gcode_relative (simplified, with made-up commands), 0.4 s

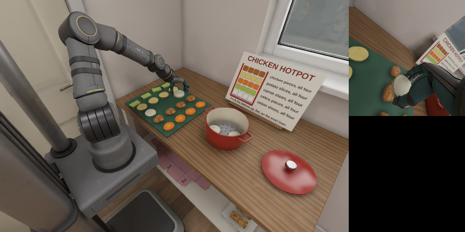R 497 121 99, 1 0 -100, 92 -39 0, 53, tips 13 6 105, 18 72 106, 4 71 106. Base. Camera -33 -431 625, 49 56 -67, 72 -69 -4

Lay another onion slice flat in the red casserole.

G91 G1 X-8.1 Y-90.5 Z18.1 A-0.2 B0.2 C-12.9 S38.3
